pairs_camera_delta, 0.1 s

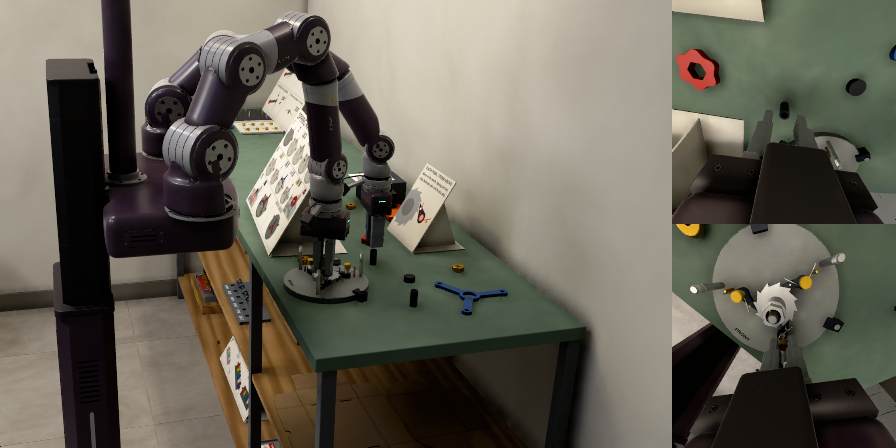R -27 90 1781, -5 94 34, 98 12 -18, 13. L 89 35 1956, -3 94 34, 22 34 -91, 32. Base. Camera 756, 4 -94 -34

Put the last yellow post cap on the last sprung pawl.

R: position x=-3 y=+5 z=+3 rotation rx=-0.3 ry=+0.2 rz=-0.6 grip=-13 | L: position x=+0 y=+0 z=+0 | base forward=+0 left=+0 turn_left=+0.0
